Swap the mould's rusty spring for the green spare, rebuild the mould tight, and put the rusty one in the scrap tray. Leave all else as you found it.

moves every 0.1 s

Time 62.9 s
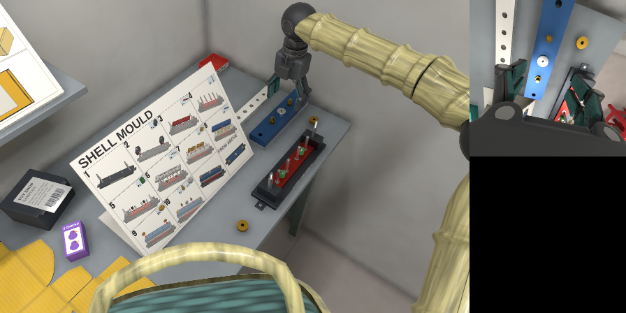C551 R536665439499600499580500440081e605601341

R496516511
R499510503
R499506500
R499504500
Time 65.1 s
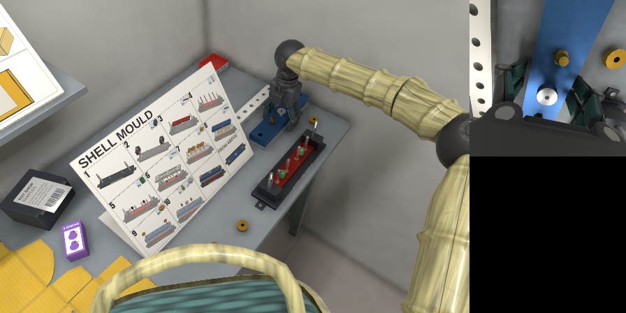C551 R536691443499600500580500440081e605612347

hold
hold
hold
hold
hold
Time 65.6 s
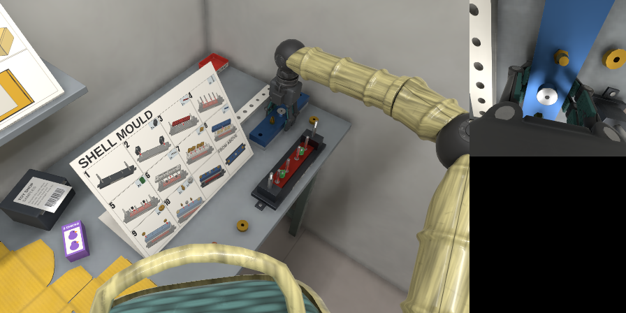C551 R536691443499600500580500440058e605612347

R500493500
R500483500e500495498
R499466500e499489496
R499450498e497480493
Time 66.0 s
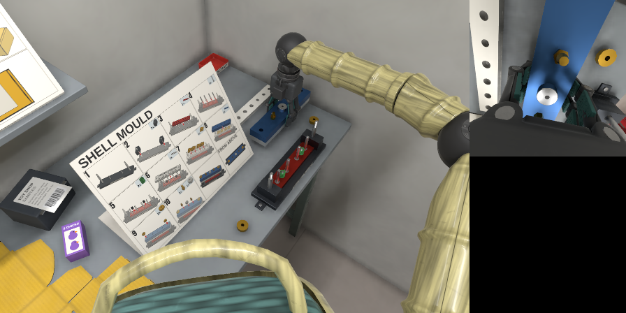C551 R536684444499600499580500440058e605611346

R498437495e497476491
R497438492e497476490
R497447487e500476488
R495458479e504477486
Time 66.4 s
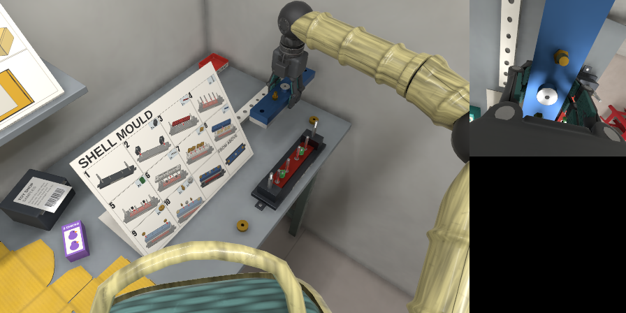C551 R535662439500600500580500440058e604601341

R494472468
R494485459
R497491453
R501492451e527489476
